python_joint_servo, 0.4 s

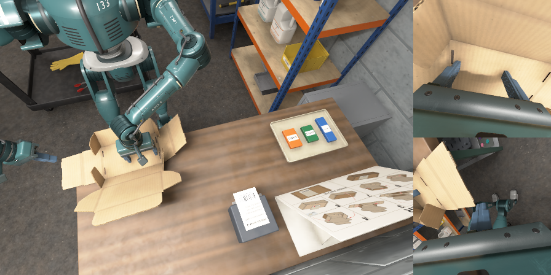R joints 79 71 -97 102 -67 61 -152, 418 -275 866, -1 51 -86, -14 -85 -50, 0. L joints 94 15 -111 81 97 -71 66, 494 41 865, 1 0 -100, 3 -100 0, 88. Torso joints 379. Base. Camera 849 170 1623, -43 15 -89, 28 96 2
right.servo_j([1.383, 1.239, -1.694, 1.773, -1.171, 1.063, -2.654])
right.gripper.move(0.000)
left.servo_j([1.636, 0.256, -1.935, 1.416, 1.685, -1.235, 1.157])
left.gripper.move(0.088)
torso.move(0.379)
base.move(0.000, 0.000, 0.000)

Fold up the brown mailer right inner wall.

right.servo_j([1.333, 1.179, -1.705, 1.739, -1.194, 1.004, -2.647])
left.servo_j([1.610, 0.252, -1.948, 1.402, 1.674, -1.213, 1.152])
torso.move(0.378)
